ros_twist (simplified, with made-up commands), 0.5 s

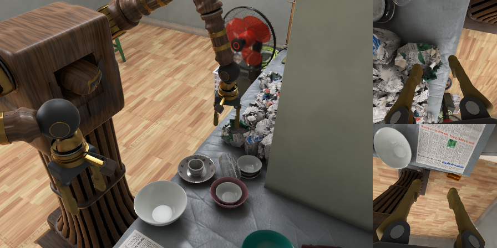R 428 -249 275, 0 0 -100, 0 -100 0, 60. L 441 348 84, 0 0 -100, -91 -41 0, 60. Camera 886 -481 829, -47 62 -63, 81 58 -4

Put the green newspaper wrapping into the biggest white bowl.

right_twist: {linear: {x: 0.000, y: 0.000, z: 0.000}, angular: {x: 0.00, y: 0.00, z: 0.00}}
right_gripper: {position: 0.060}
left_twist: {linear: {x: 0.003, y: 0.002, z: -0.108}, angular: {x: 0.00, y: 0.00, z: 0.00}}
left_gripper: {position: 0.060}
